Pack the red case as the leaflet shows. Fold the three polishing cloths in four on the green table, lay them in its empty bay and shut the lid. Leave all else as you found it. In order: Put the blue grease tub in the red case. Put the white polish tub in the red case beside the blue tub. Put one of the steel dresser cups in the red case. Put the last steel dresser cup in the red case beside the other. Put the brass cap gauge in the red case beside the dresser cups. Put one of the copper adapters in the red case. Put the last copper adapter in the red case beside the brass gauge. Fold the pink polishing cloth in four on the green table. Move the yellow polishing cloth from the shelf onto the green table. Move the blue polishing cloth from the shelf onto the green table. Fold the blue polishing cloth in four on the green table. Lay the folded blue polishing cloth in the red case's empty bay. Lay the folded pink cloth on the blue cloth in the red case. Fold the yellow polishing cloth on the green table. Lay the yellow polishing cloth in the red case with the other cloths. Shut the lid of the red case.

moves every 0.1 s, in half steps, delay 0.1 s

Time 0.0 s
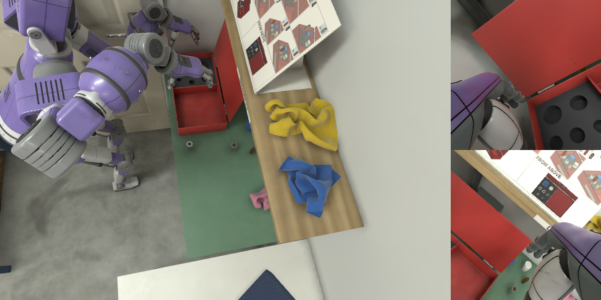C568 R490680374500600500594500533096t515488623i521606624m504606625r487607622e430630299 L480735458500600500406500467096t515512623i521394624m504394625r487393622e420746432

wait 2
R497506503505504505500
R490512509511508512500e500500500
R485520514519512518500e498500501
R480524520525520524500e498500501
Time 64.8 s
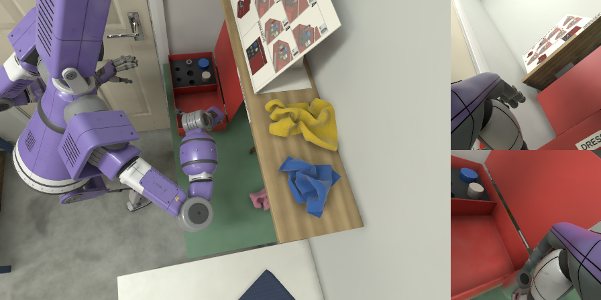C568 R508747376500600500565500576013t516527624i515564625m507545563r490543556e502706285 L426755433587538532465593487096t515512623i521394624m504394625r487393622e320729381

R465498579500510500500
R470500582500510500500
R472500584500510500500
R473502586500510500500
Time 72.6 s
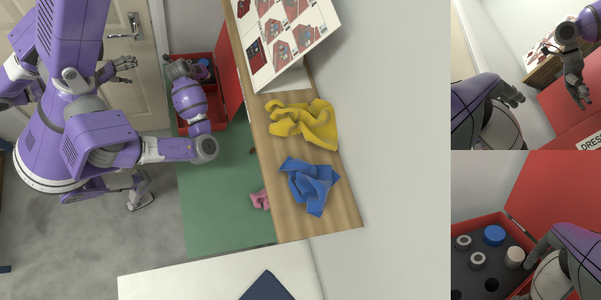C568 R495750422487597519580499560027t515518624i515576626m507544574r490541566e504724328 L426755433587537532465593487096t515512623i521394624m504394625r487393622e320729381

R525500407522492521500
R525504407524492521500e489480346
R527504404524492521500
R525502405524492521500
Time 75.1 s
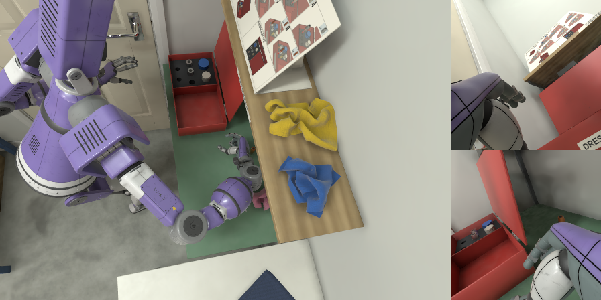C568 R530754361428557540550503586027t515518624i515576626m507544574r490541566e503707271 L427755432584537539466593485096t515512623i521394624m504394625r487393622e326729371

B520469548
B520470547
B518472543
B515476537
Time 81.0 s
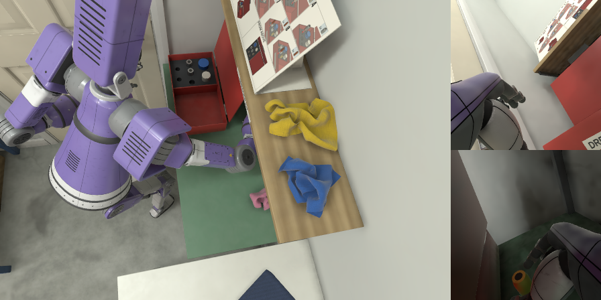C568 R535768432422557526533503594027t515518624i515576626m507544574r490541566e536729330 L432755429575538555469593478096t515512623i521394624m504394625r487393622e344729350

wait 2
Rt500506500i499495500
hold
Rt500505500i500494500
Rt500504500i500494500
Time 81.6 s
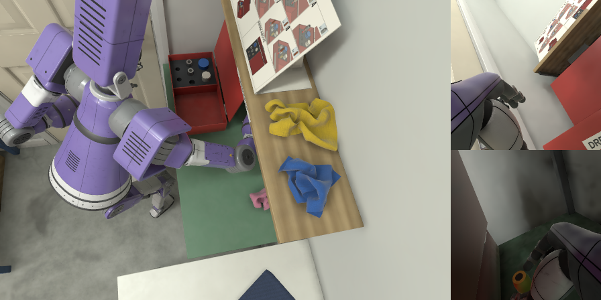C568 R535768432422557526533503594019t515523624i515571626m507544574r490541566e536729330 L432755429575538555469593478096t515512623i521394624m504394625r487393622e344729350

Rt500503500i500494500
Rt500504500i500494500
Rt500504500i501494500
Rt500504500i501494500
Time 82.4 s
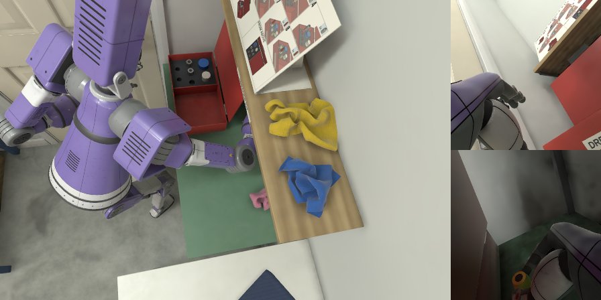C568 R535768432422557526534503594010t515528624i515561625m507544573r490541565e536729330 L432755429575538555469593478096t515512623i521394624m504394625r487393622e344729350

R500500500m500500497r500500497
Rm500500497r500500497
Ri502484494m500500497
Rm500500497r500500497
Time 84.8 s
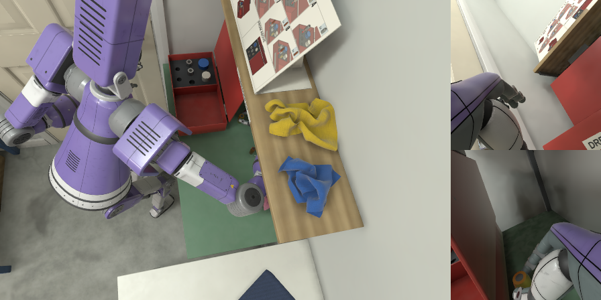C568 R546754381422558526534503594009t515529624i516561625m507545563r490543556e536709288 L432755429575537555469593478096t515512623i521394624m504394625r487393622e344729350

R504492462
R501494479
hold
hold
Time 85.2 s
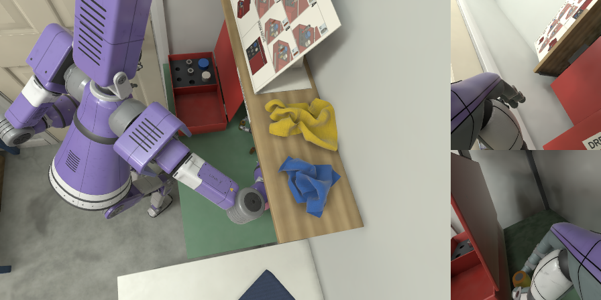C568 R546753378422557526534503594009t516529624i516561625m507545563r490543556e536705284 L432755429575538555469593478096t515512623i521394624m504394625r487393622e344729350

hold
B499502497
B495509488
B491518475
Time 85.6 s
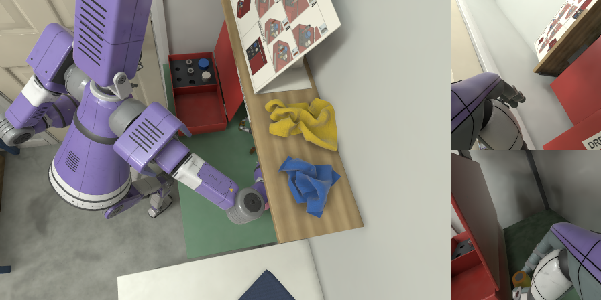C568 R545753376422557527535503594009t516529624i516561625m507545563r490543556e534705283 L432755429575538554469593479096t515512623i521394624m504394625r487393622e342729352

B487525465
B486528460
B486529460
B488525465
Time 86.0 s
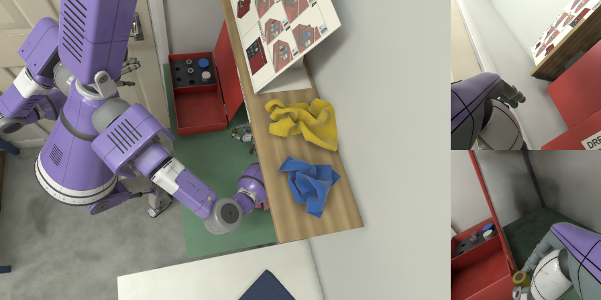C568 R534753365427557536546503589009t516529624i516561625m507545563r490543556e514705275 L428755432582537544467593483096t515512623i521394624m504394625r487393622e331729364

R502500499 B491517475
B495508487
hold
hold
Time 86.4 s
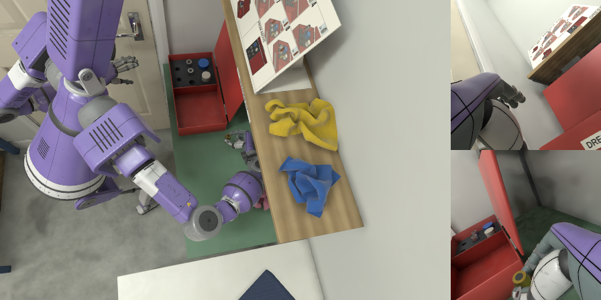C568 R531753361428557539550503587009t516529624i516561625m507545563r490543556e505705271 L427755432583537541466593484096t515512623i521394624m504394625r487393622e327729370

hold
hold
hold
hold
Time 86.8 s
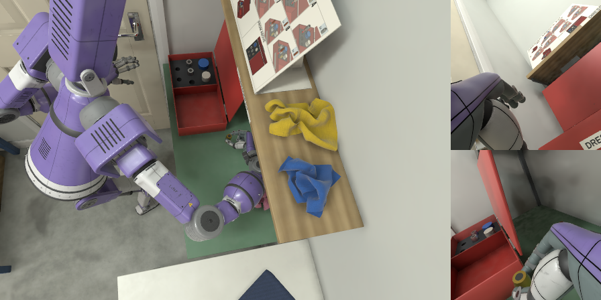C568 R531753361428557539549503587009t516529624i516561625m507545563r490543556e505705272 L428755432583538541466593484096t515512623i521394624m504394625r487393622e327729369

hold
R490494501500504500500
R478488504500510500500
R462478506500516500500
R449472509500520500500t502515496
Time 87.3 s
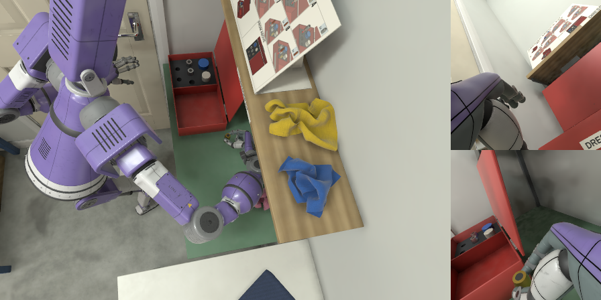C568 R528751362430557542554503584009t516529624i516561625m507545563r490543556e504697268 L428755432583538541466593484096t515512623i521394624m504394625r487393622e327729369

R457480509500518500500
R469488506500514500500
R481490505500508500500
R483490505500508500500
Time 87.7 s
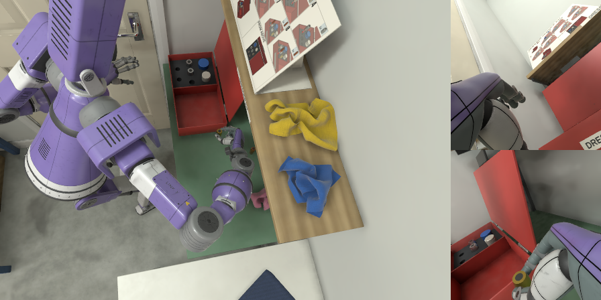C568 R520748364436558550563503577009t516529624i516561625m507545563r490543556e503684266 L428755432583537541466593484096t515512623i521394624m504394625r487393622e327729369

R481490505501508502500
R479488507501508502500
R472490520500510500500
R464490538500514500500
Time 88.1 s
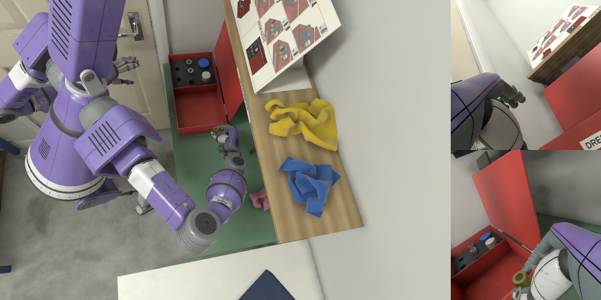C568 R515745367439557555569503572009t516529624i516561625m507545563r490543556e501682264 L428755432583537541466593484096t515512623i521394624m504394625r487393622e327729369

R469494539500512500500
R479496532500508500500
R488500524
R490500523500504500500
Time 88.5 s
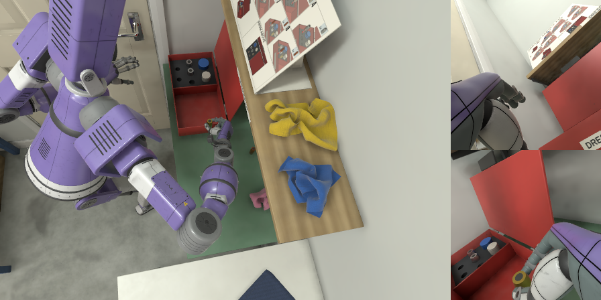C568 R510744374443557559573504568009t516529624i516561625m507545563r490543556e503685265 L428755432583538541466593484096t515512623i521394624m504394625r487393622e327729369

R490498523500504500500
R490498523500504500500
R488498526500504500500
R487498528500506500500
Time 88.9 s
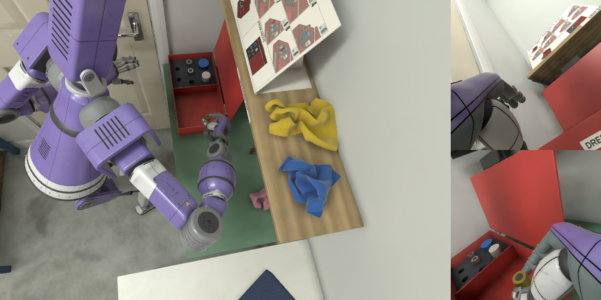C568 R508745379444558560575504566009t516529624i516561625m507545563r490543556e504690266 L428755432583538541466593484096t515512623i521394624m504394625r487393622e327729369

R489498528500506500500
R489500528500506500500
R486500533500506500500
R479500547500508500500
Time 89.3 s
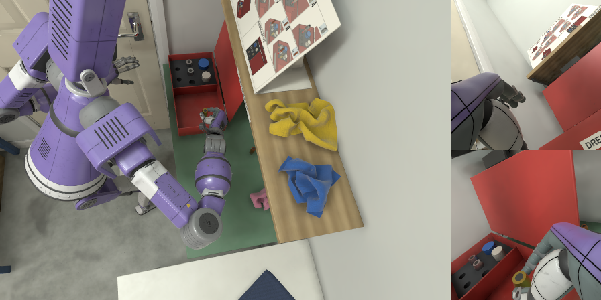C568 R505744385447558562578504563009t516529624i516561625m507545563r490543556e503701268 L428755432583538541466593484096t515512623i521394624m504394625r487393622e327729369

R473498563500512500500
R472498567500514500500
R470500568500512500500
R472502567500512500500
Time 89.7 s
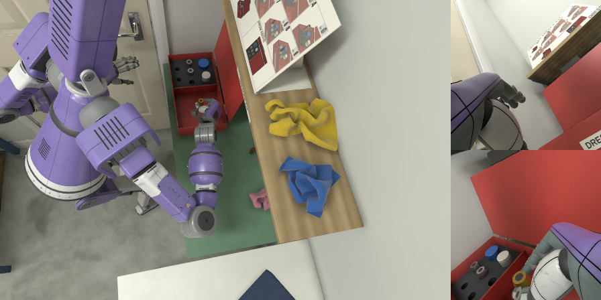C568 R500745399452557566583504556009t516529624i516561625m507545563r490543556e500727280 L428755432583538541466593484096t515512623i521394624m504394625r487393622e327729369

R474506569500510500500
R477510570502510499500
R479514570499510498500
R479516570500510500500
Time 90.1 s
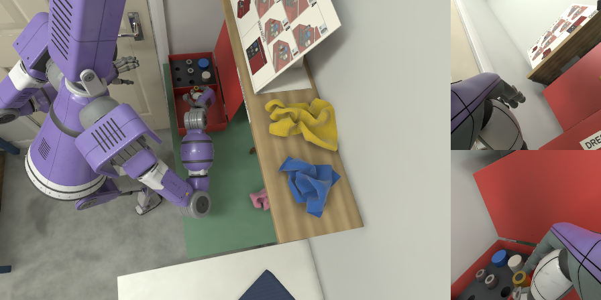C568 R495747416458557570587504549009t516529624i516561625m507545563r490543556e495744298 L428755432583538541466593484096t515512623i521394624m504394625r487393622e327729369

R480516567500508500500e475540577
R482516565500508500500e475534573
R486514557500508500500e475526564
R488510542500506500500e479518547
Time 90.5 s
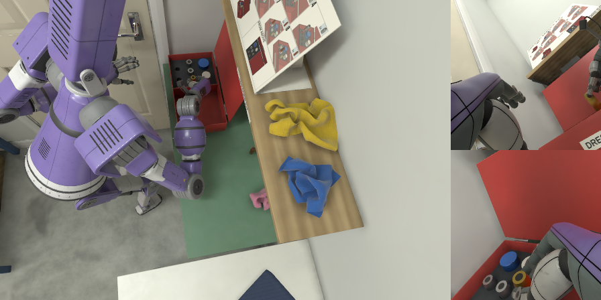C568 R491750430462557573590504544009t516529624i516561625m507545563r490543556e490752314 L428755432583538541466593484096t515512623i521394624m504394625r487393622e327729369

R492506527501504498500e487510528
R497504511
hold
hold
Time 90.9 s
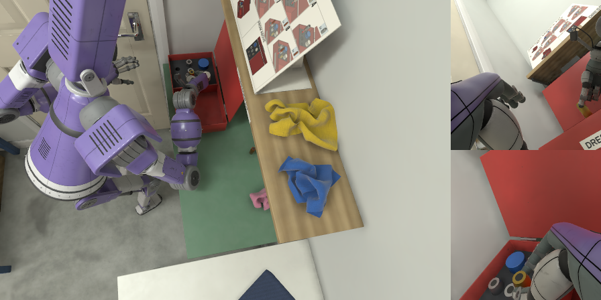C568 R491751434464557574591503542009t516529624i516561625m507545563r490543556e488753318 L428755432583538541466593484096t515512623i521394624m504394625r487393622e327729369

R500502500
R501506502
R501514504499500502500
R501520504
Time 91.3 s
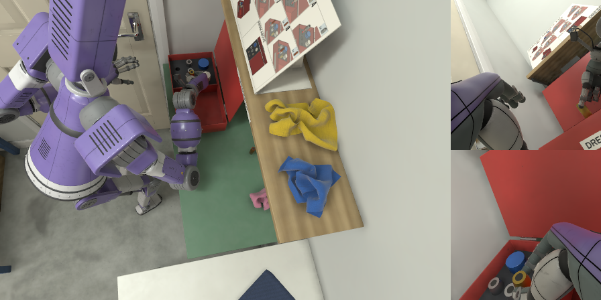C568 R491753434464557573591504542009t516529624i516561625m507545563r490543556e487753318 L428755432583538541466593484096t515512623i521394624m504394625r487393622e327729369

R501522504
R501520504
R501514502500502500500
R500508500
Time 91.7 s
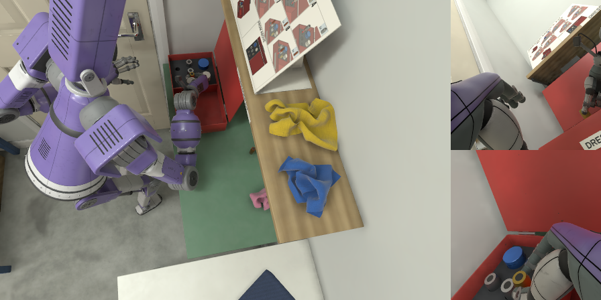C568 R491757435464557573591504542009t516529624i516561625m507545563r490543556e486754318 L428755432583538541466593484096t515512623i521394624m504394625r487393622e327729369

R500504500
hold
R500500500
hold
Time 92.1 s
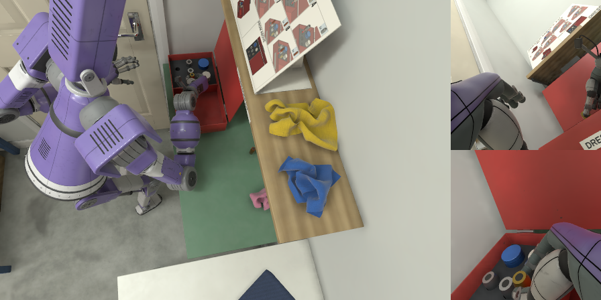C568 R491758435464557574591504541009t516529624i516561625m507545563r490543556e485754318 L428755432583538541466593484096t515512623i521394624m504394625r487393622e327729369

hold
R500500500
R500504500
R500506500
R500506500
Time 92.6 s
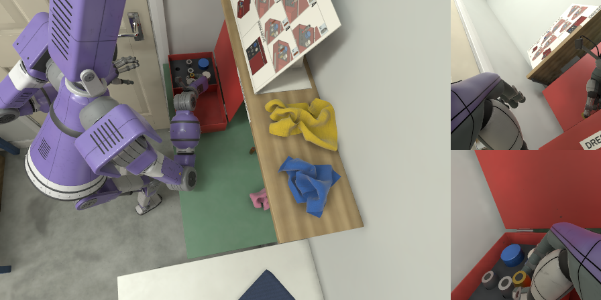C568 R491759435464557574591504541009t516529624i516561625m507545563r490543556e485755318 L428755432583538541466593484096t515512623i521394624m504394625r487393622e327729369

R500506500
R500508500t501516495
R500508500
R500508500
